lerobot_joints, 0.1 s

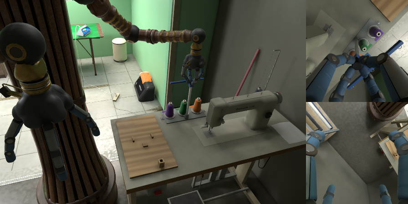R joints 23 85 -83 96 85 -97 -18, 678 -2 553, 0 0 -100, 0 100 0, 195, tips 0 -110 179, 109 0 179, 0 109 179, -109 0 179. L joints -52 -48 97 101 49 -102 41, 228 794 309, 0 1 -100, -26 -97 -1, 21, tips 0 20 178, 20 0 179, -1 -21 178, -21 0 178. Torso joints 660. Base. Camera 1165 37 1010, -71 37 -60, 45 89 3
{"right_j1.pos": 23.5, "right_j2.pos": 84.5, "right_j3.pos": -83.4, "right_j4.pos": 95.6, "right_j5.pos": 85.1, "right_j6.pos": -97.1, "right_j7.pos": -18.5, "right_grip.pos": 100, "right_thumb_x.pos": 0.0, "right_thumb_y.pos": -109.6, "right_thumb_z.pos": 178.9, "right_index_x.pos": 109.4, "right_index_y.pos": 0.0, "right_index_z.pos": 179.0, "right_middle_x.pos": 0.0, "right_middle_y.pos": 109.4, "right_middle_z.pos": 179.0, "right_ring_x.pos": -109.4, "right_ring_y.pos": 0.0, "right_ring_z.pos": 179.0, "left_j1.pos": -51.9, "left_j2.pos": -48.1, "left_j3.pos": 96.8, "left_j4.pos": 100.8, "left_j5.pos": 48.6, "left_j6.pos": -101.8, "left_j7.pos": 40.5, "left_grip.pos": 11, "left_thumb_x.pos": 0.0, "left_thumb_y.pos": 19.8, "left_thumb_z.pos": 178.4, "left_index_x.pos": 19.6, "left_index_y.pos": -0.1, "left_index_z.pos": 178.6, "left_middle_x.pos": -0.8, "left_middle_y.pos": -20.5, "left_middle_z.pos": 178.3, "left_ring_x.pos": -20.7, "left_ring_y.pos": 0.2, "left_ring_z.pos": 178.4, "t1.pos": 660.3, "forward.pos": 0.0, "left.pos": 0.0, "turn_left.pos": 0.0}

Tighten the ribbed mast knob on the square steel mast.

{"right_j1.pos": 23.5, "right_j2.pos": 84.6, "right_j3.pos": -83.4, "right_j4.pos": 95.6, "right_j5.pos": 85.1, "right_j6.pos": -97.1, "right_j7.pos": -18.4, "right_grip.pos": 100, "right_thumb_x.pos": 0.0, "right_thumb_y.pos": -109.6, "right_thumb_z.pos": 178.9, "right_index_x.pos": 109.4, "right_index_y.pos": 0.0, "right_index_z.pos": 179.0, "right_middle_x.pos": 0.0, "right_middle_y.pos": 109.4, "right_middle_z.pos": 179.0, "right_ring_x.pos": -109.4, "right_ring_y.pos": 0.0, "right_ring_z.pos": 179.0, "left_j1.pos": -51.6, "left_j2.pos": -52.8, "left_j3.pos": 92.4, "left_j4.pos": 100.5, "left_j5.pos": 53.3, "left_j6.pos": -97.9, "left_j7.pos": 17.9, "left_grip.pos": 3, "left_thumb_x.pos": 0.0, "left_thumb_y.pos": 6.0, "left_thumb_z.pos": 170.8, "left_index_x.pos": -1.0, "left_index_y.pos": 0.7, "left_index_z.pos": 166.6, "left_middle_x.pos": 0.3, "left_middle_y.pos": -1.0, "left_middle_z.pos": 167.6, "left_ring_x.pos": -1.4, "left_ring_y.pos": -0.7, "left_ring_z.pos": 167.4, "t1.pos": 660.2, "forward.pos": 0.0, "left.pos": -0.1, "turn_left.pos": 0.0}
